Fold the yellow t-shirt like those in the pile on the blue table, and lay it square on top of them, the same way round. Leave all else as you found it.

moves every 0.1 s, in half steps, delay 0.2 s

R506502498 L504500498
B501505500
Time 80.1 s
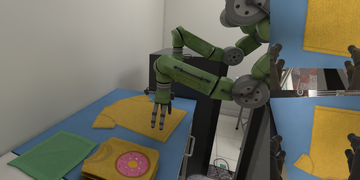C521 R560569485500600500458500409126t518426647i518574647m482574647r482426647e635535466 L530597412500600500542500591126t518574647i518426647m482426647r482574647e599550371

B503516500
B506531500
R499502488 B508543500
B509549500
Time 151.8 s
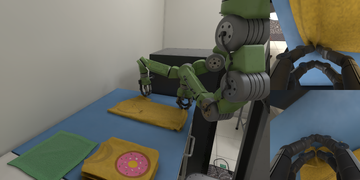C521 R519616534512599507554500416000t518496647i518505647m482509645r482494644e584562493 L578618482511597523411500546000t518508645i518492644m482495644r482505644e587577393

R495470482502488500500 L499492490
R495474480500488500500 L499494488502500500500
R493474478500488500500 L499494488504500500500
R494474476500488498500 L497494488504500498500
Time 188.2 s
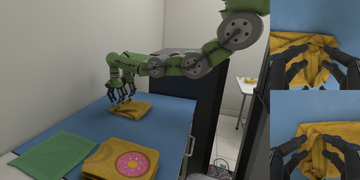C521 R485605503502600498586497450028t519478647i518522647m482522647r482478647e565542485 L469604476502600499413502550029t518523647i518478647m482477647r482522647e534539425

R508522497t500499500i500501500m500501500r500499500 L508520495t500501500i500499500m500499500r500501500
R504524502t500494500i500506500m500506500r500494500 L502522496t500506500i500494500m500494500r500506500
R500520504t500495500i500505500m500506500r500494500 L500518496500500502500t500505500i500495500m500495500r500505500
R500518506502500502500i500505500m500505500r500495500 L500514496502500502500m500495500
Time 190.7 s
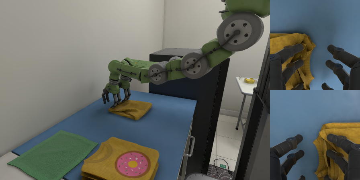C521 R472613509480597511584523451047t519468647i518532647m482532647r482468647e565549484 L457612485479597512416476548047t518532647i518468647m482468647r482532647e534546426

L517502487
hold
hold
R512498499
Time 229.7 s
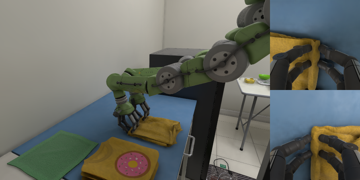C521 R508620451528595487586469459007t519489644i518512644m482512644r482489644e565544441 L493619421528595487414531540007t518512645i518489645m482488645r482510644e534541380

R506506496t500513494i500480491 L506504492t500487495r500483492
Rt500519490i500473484m500470482r500530482 Lt500481491i500527485m500527485r500473485
R506506496m500470483 Lt500479489i500530482m500530482r500470482
Rt500522487i500468479m500466478r500535477 Lt500475486i500535478m500535478r500466478
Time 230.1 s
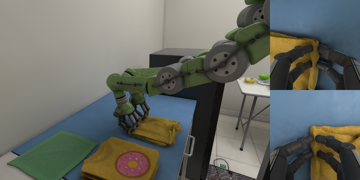C521 R508620451528595487586469459001t519491644i518508643m482510644r482490644e565544441 L493619421528595487414531540005t518511645i518490644m482489644r482509644e534541380

Rt500523486i500467478m500465477r500536476 L506504494t500475485i500536476m500536477r500465477
R506508496i500466478 Lt500475485
L506504492m500536476r500465476
R508506497 Lt500475485i500537476
hold
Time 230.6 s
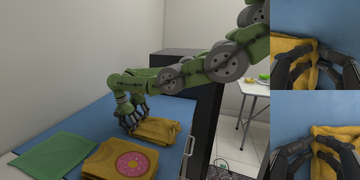C521 R508620451528595487586469459000t519492644i518508643m482509644r482490644e566544441 L493619421528595487414531540003t518510644i518490644m482490644r482508644e535541380

R506506496
hold
hold
L504502494
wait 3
R508496497502498502500 L506492492
R508484495 L508482493500502502500
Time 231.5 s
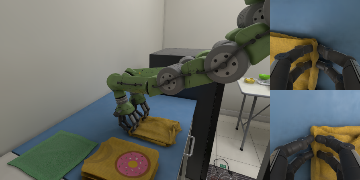C521 R509619451528595487586469459000t519492644i518508643m482509644r482490644e566544441 L493619421528595487414531540003t518510645i518490644m482490644r482508644e535541380

R508476495m500465477 L508476493
R506470494502500504500 L508472495502500504500
R508472495502500504500 L508472493502500504500
R510472495504500504500 L510474493502500504500
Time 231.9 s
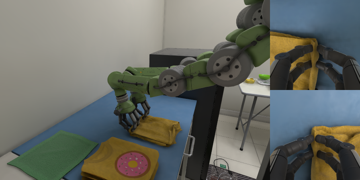C521 R509617450527595487587470460000t519492644i518507643m482509644r482490644e568545441 L494616420527595487414530541003t518510645i518490644m482490644r482508644e537543379

R510472495504498506500 L510472493504500506500
R512474493504500506500 L512472493504500506500
R512474493504500506500 L513474491502500506500
R512474493504500504500 L512474493502500506500
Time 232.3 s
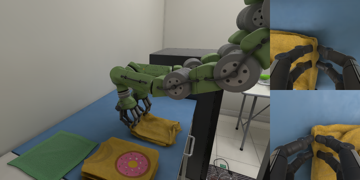C521 R510611450523597489588474460000t519492644i518507643m482509644r482490644e573547439 L495610420523597489413526541003t518510645i518490644m482490644r482508644e541545376

R510474493502500506500 L512474493504500506500
R510474493502500506500 L510474493504500506500
R512474495504500506500 L510474493504500506500
R512474495504500506500 L510474493504500506500
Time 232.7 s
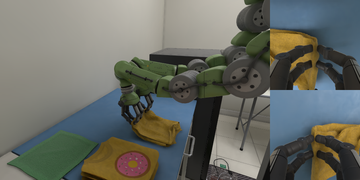C521 R513605449519598491589479459000t519492644i518507643m482509644r482490644e577548438 L497605419519598491411521542003t518510645i518490644m482490644r482508644e545546373

R510474493504500506500r500537475 L511476491502500506500
R510474493504500506500 L510474493502500506500
R510474493504500506500 L510474493504500506500
R510476493504500506500 L510474493504500506500
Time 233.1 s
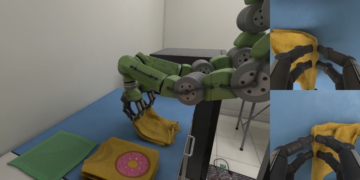C521 R514599448514599493590485458000t519492644i518507643m482508644r482490644e582548436 L499599418514599493411516542003t518510645i518490644m482490644r482508644e549547371

R510476493504500506500 L511476491504500506500
R510476493502500504500 L510476493504500506500
R506484494502500502500 L506486494
hold
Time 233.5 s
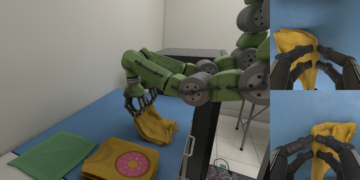C521 R516594447509600496590490458000t519492644i518507643m482508644r482490645e586548435 L501593417509599495410510542003t518510645i518491644m482490644r482508644e552547368

Lt500474484
hold
L502500496
hold
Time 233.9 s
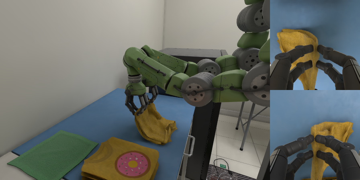C521 R517592447508600497590491458000t519492644i518507643m482508644r482490645e587547435 L501591417508600496410509542003t518510645i518491644m482490644r482508644e553547368

hold
R502502496
hold
R500502498
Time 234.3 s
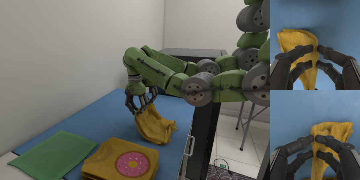C521 R517592447508600497590491458000t519492644i518507643m482508644r482490645e587547435 L501591417508600496410509542003t518510645i518491644m482490644r482508644e553546367

hold
hold
R506488494502500504500 L506488496502500504500
R512474493503500508500 L512476495503500508500
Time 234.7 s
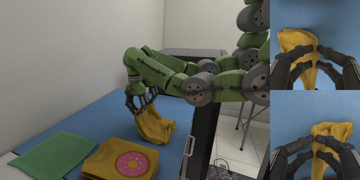C521 R516592447508600497590491458000t519492644i518507643m482508644r482490645e587547435 L501591417508600496410509542003t518510645i518491644m482490644r482508644e553546367

R515468491503498510500 L515470491503500508500
R514468493503498508500 L515470491503500508500
R512468493503500508500 L512470493505500508500
R510470493503500508500 L510472493505500508500
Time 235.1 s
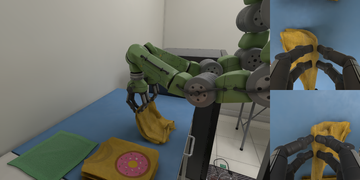C521 R518588446504600498591496458000t519492644i518507643m482508644r482490645e590547434 L503587417504600498410504542003t518510645i518491644m482490644r482509644e556546366

R510470493505500508500 L510470493503498508500
R510468493505500508500 L510470493503498508500
R510468493503500508500t499524486 L510470493503500508500
R510468493503500508500 L510470493503500508500
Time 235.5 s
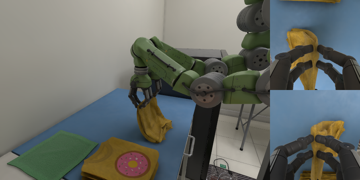C521 R520581445497600501591503458000t519492644i518507643m482508644r482490645e594546433 L505581416498600501409497542003t518510645i518491644m482490644r482509644e559545363

R510468493505500508500m500465477 L512468493505500510500
R512468493505500510500 L512468493505500510500
R512468493505500510500t500524485r500538474 L511468491505500510500
R510468493505500510500 L511468491503500510500
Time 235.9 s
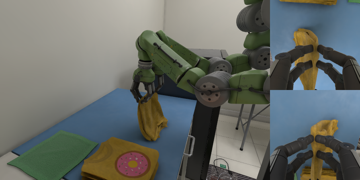C521 R522574445491600504590510459000t519492644i518507643m482508643r482489645e598544432 L507574415491600504410490542003t518510645i518491644m482490644r482509644e563544361

R508468493505500510500 L508470493503500510500
R508470493503500508500 L508470495505500510500
R506468492503500508500 L506468492505500510500r500464475
R504468492505500510500 L504468492503500510500
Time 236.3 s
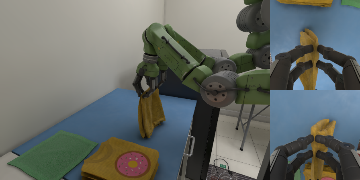C521 R524567444483598508589518459000t519491644i518507643m482508643r482489645e602544431 L508567414484598507411482541003t518510645i518491644m482491644r482509644e566543359

R502468494505500510500 L502468494503500508500
R500468496503500508500 L500470494503500508500
R496468496503500508500 L496466496505500510500
R494468494505500508500 L494468496505500510500
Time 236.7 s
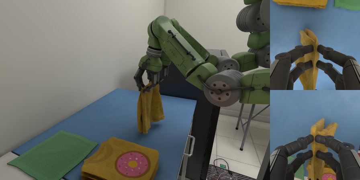C521 R524560443477597511588526460000t519491644i518507643m482507643r482489645e604543430 L509560413477597510412475541003t518510645i518491644m482491644r482509644e568542358

R494466494505500510500 L492468494505500508500
R492468494503500510500 L493470492503500508500
R490470493503500510500 L493470492503500508500
R490472493505500508500 L490472493503500510500
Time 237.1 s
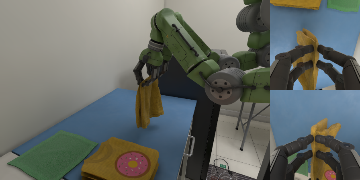C521 R523553443471595513586532461000t519491644i518507643m482507643r482489645e603541429 L507553413471595513414468540003t518510645i518491644m482491644r482509644e568540358

R489474491506500506500 L487474491503500508500
R487476489504500506500 L487476489504500506500
R483478487502500506500 L483480487504500506500
R481480487502500506500 L481480487504500506500
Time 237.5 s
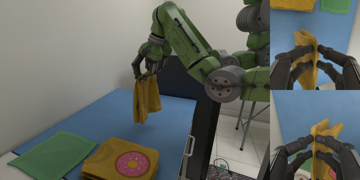C521 R520546442465592516584538462000t519491644i518507643m482507643r482489645e601539429 L505547412465593516416462539003t518510645i518491644m482491644r482509644e567539358

R479482485504500506500 L477480485504500506500
R475482482504500506500r500539473 L475480482504500506500
R473482482502500506500 L473484482504500506500
R475484482502500506500 L473486482502500506500m500535477
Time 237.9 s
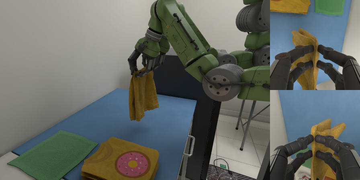C521 R516542440462591518582542462000t519491644i518507643m482507643r482489645e598537428 L500542410462591518418458538003t518510645i518491644m482491644r482509645e566538358

R485492487 L483492487
R495496492
hold
hold
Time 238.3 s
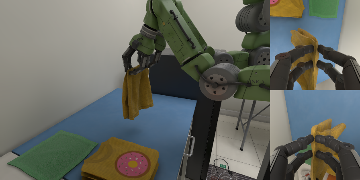C521 R510539437459589519581545463000t519491644i518507643m482507643r482489646e593536426 L495539408459589519419455538003t518510645i518491644m482491644r482509645e563537358

hold
hold
hold
L500504496
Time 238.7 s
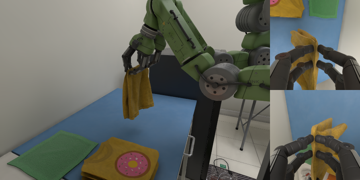C521 R510539437459589519581545463000t519491644i518507643m482507643r482489646e593536426 L495539408459589519419455538003t518510645i518491644m482491644r482509645e563537358

hold
hold
hold
hold
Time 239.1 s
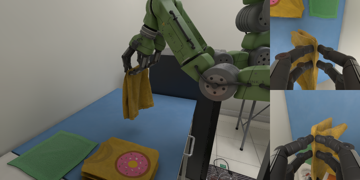C521 R510539437459589519581545463000t519491644i518507643m482507643r482489646e593536426 L495539408459589519419455538003t518510645i518491644m482491644r482509645e563538358

hold
hold
hold
hold
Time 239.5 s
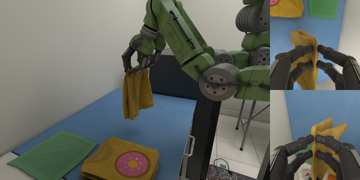C521 R510539437459589519581545463000t519491644i518507643m482507643r482489646e593536426 L495539408459589519419455538003t518510645i518491644m482491644r482509645e563537358

hold
hold
hold
hold
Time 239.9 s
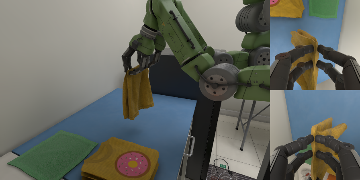C521 R510539437459589519581545463000t519491644i518507643m482507643r482489646e593536426 L495539408459589519419455538003t518510645i518491644m482491644r482509645e563538358

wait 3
R500500496 L500502496
R491500487502500502500 L491500487502500502500
R481500479 L481498477
R474498472502500502500 L476498470502500502500
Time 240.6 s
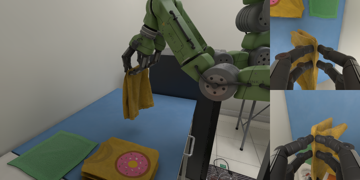C521 R510539437459589519581545463000t519491644i518507643m482507643r482489646e593536426 L495539408459589519419455538003t518510645i518491644m482491644r482509645e563538358

R472498470 L474498470502500502500
R474498470 L474498470
R476500472502500504500 L476498470502500502500
R476498474 L476500472502498504500
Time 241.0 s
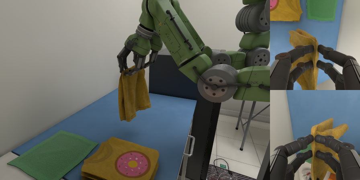C521 R505538433458589520580547463000t519491644i518507643m482507643r482489646e589535424 L490538403458589520420454537003t518510645i518491644m482491644r482509645e561538357

R476498472 L476500472
R474498472 L476498472
R474500474502500502500 L474500470502500502500
R474500472502500504500 L474500470
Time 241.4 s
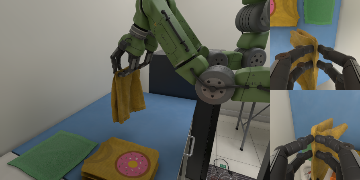C521 R499538428457588520580548463000t519491644i518507643m482507643r482489646e584535422 L484538398456588520420452537003t518511645i518492644m482491644r482509645e558539355

R474500472 L474500472
R476500472 L476500472502500502500
R476500474 L476500472502500504500
R474500474502500504500 L476500472
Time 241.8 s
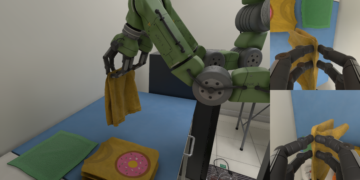C521 R493538423456587521579549463000t519491644i518507643m482507643r482489646e579534419 L478538393456587521421451536003t518511645i518492644m482491644r482509645e555538354

R474500474 L476502472
R474500472 L474502472502500502500
R474500472 L474502472
R474500472500500502500 L474502470500500504500
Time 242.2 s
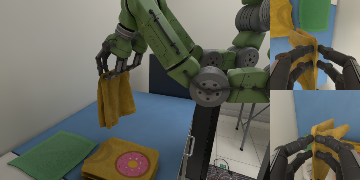C521 R487538418455586522578550464000t519491644i518507643m482507643r482489646e575532416 L472537388455587521421450536003t518511645i518492644m482491644r482509645e552539352

R474500472502500504500 L474502470
R474502472 L474500470502498502500
R474502470 L474500470502498502500
R472500472 L474502470
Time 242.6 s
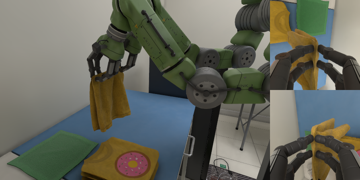C521 R481537413454586522578551464000t519491644i518507643m482507643r482489646e571530413 L466538382454586522422449536003t518511645i518492644m482491644r482510645e549539350

R472502472500498504500 L474504470502500502500
R474502472 L474502472502500504500
R474502472502500504500 L474504472
R474502472 L474502472
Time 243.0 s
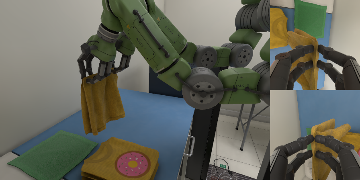C521 R475538407453585522578552464000t519491644i518507643m482507643r482489646e566528410 L460538377453585522422448535003t518511645i518492644m482491644r482510645e545538348

R474502474 L474502472502500502500
R473502476 L474502474
R473502476 L476504474
R475504476502500504500 L475504476500500504500
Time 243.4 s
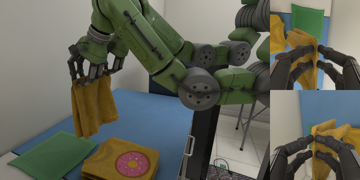C521 R468538402452585523577553464000t519491644i518507643m482507643r482489646e563525407 L454538372452585522423447535003t518511645i518492644m482491644r482510645e541538346

R477504479 L475504478502500504500
R477506481 L475506480
R475506482 L475508480
R473514482 L473516480
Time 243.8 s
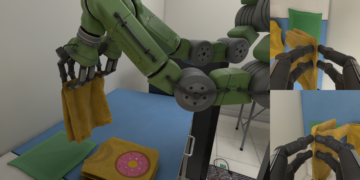C521 R463539398451584523576554465000t519491644i518507643m482507643r482489646e559522404 L448539368451584523424446535003t518511645i518492644m482491644r482510645e538538344

R473522484 L473522482
R479528487 L479528487
R487530489 L487532489
R494532494 L494534494
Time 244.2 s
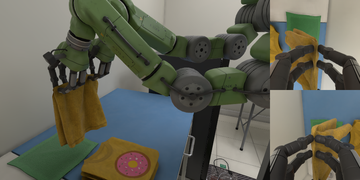C521 R456541395451584524576554465000t519491644i518507643m482507643r482489646e556518403 L442541365451584523424445535003t518511645i518492644m482491644r482510645e535538343

R500534496 L500534496
R504538498 L504536496
R506538498 L504538496
R504524496 L502526496
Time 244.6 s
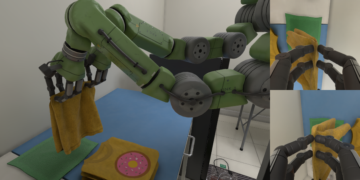C521 R454548394451584523576554465000t519491644i518507643m482507643r482489646e555520402 L440548364451584523424445535003t518511645i518492644m482491644r482510645e535541342

R504510496 L502510496
hold
hold
R502500498
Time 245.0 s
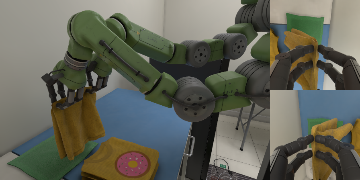C521 R454553394451584523576555465000t519491644i518507643m482507643r482489646e556523403 L440553363450584523424445535003t518511645i518492644m482491644r482510645e537543342

hold
hold
hold
hold
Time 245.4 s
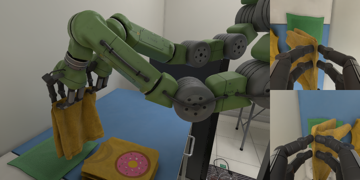C521 R454553394451584523576555465000t519491644i518507643m482507643r482489646e556523403 L441553363450584523424445535003t518511645i518492644m482491644r482510645e537544342

hold
hold
hold
hold
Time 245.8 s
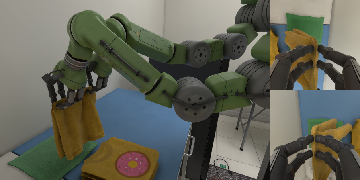C521 R454553394451584523576555465000t519491644i518507643m482507643r482489646e556523403 L440553363450584523424445535003t518511645i518492644m482491644r482510645e537544342

hold
hold
R510508493 L508510493
R519516487 L517518487
R525520484 L523520485500500500500
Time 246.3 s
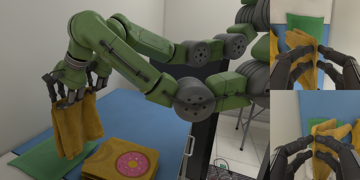C521 R454553394451584523576555465000t519491644i518507643m482507643r482489646e556523403 L441553363450584523424445535003t518511645i518492644m482491644r482510645e537544342

R525516484 L523514485
R527512486 L525512484
R527508486 L527510484500500500500
R529508484 L527508484
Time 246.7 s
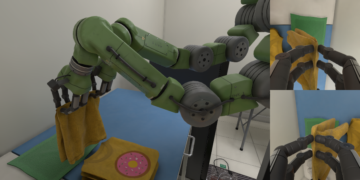C521 R459556391450584523576555465000t519491644i518507643m482507643r482489646e559527402 L445556361450584523424445535003t518511645i518492644m482491644r482510645e541546341

R529506484 L527506484
R529506486 L529506484
R527506486 L529508484
R529510484 L529510484
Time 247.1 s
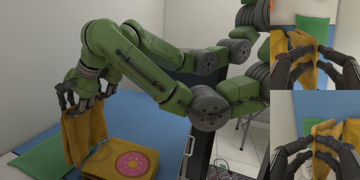C521 R464558388450584523576555465000t519491644i518507643m482507643r482489646e563531401 L450558358450584523424445535003t518511645i518492644m482491644r482510645e546549340

R529510484 L527510484
R527512486 L527512486
R527512488 L527512486
R527514486 L527514486
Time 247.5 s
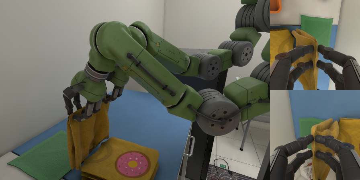C521 R470559386450584523576555465000t519491644i518507643m482507643r482489646e567535400 L456559355450584523424445535003t518511645i518492644m482491644r482510645e551551339

R527512486 L525514486
R525514488 L525514486500500498500
R525514488500500498500 L525514486
R525516486 L525516486
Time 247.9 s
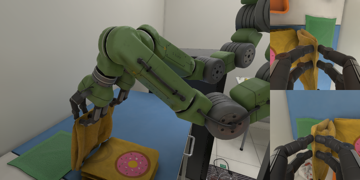C521 R476562383450584523576555465000t519491644i518507643m482507643r482489646e572539400 L462562353451584523424446535003t518511645i518492644m482491644r482510645e557554338

R525518486 L525518488
R525518486 L525518488498500500500
R525518488 L525520486498500498500
R523520487500500498500 L523520485
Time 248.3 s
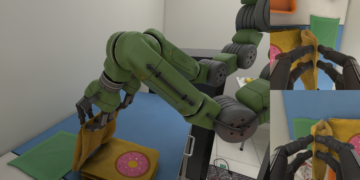C521 R480565381451584523576554465000t519491644i518507643m482507643r482489646e574541400 L466565351451584523423446535003t518511645i518492644m482491644r482510645e561556338

R521518487 L521518487
R515512491 L513514491
hold
hold
